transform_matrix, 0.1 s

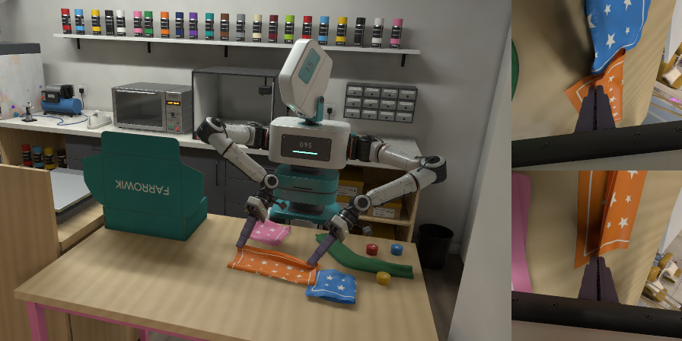R 507 -156 27, 67 -22 -71, 72 -8 69, 2. L 544 107 31, 53 -51 -68, 75 -9 65, 2. Base. Camera 1768 224 747, -92 -24 -32, -27 96 4
right matrix: 0.209 0.715 0.667 0.507 0.973 -0.084 -0.216 -0.156 -0.099 0.694 -0.713 0.027; gripper: 0.002
left matrix: 0.389 0.755 0.528 0.544 0.858 -0.088 -0.506 0.107 -0.335 0.650 -0.682 0.031; gripper: 0.002
base: 0.000 0.000 0.000

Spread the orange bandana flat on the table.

right matrix: 0.211 0.704 0.678 0.503 0.972 -0.080 -0.220 -0.155 -0.101 0.705 -0.702 0.024; gripper: 0.000
left matrix: 0.395 0.744 0.539 0.540 0.859 -0.090 -0.504 0.108 -0.327 0.662 -0.674 0.029; gripper: 0.000
